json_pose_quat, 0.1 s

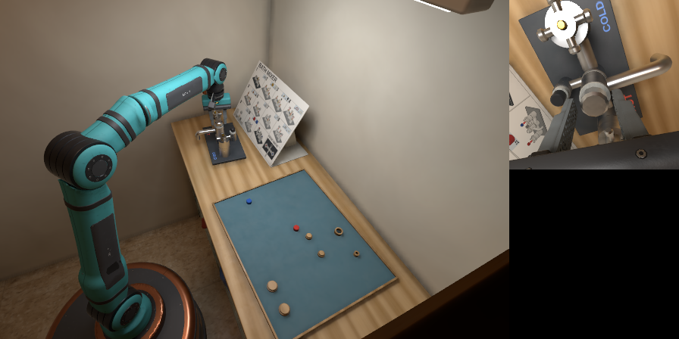R 737 239 129, 0 0 -100, -84 54 0, 43. Camera 214 -563 825, 46 51 -73, 74 -67 0
{"arm": {"position": [0.737, 0.239, 0.129], "rotation": [0.001, -0.479, 0.878, 0.000], "gripper": 0.043}}

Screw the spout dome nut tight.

{"arm": {"rotation": [0.001, -0.718, 0.696, 0.001]}}
